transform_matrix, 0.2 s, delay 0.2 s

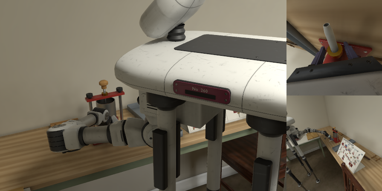R 739 -320 50, 19 -58 -79, 44 77 -46, 60. Base. Camera -330 824 894, 56 -74 -38, -81 -59 -5
matrix: -0.876 0.441 0.194 0.739 0.260 0.771 -0.581 -0.320 -0.406 -0.459 -0.790 0.050; gripper: 0.060
base: 0.000 0.000 0.000

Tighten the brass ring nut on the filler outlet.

matrix: -0.978 0.208 0.008 0.741 0.069 0.361 -0.930 -0.321 -0.196 -0.909 -0.368 0.052; gripper: 0.033
